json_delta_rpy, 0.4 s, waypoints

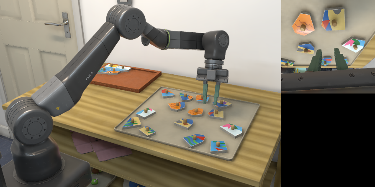R 568 -387 85, -43 -9 -90, 21 -98 0, 28. Base. Camera -525 -791 683, 76 49 -44, 52 -85 -5

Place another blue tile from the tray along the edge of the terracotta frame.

{"arm": {"position": {"x": -31.6, "y": -83.1, "z": -7.5}, "rotation": {"roll": -1.6, "pitch": 6.3, "yaw": 10.6}}, "base": {"forward": 0.1, "left": -0.1, "turn_left": 0.0}}
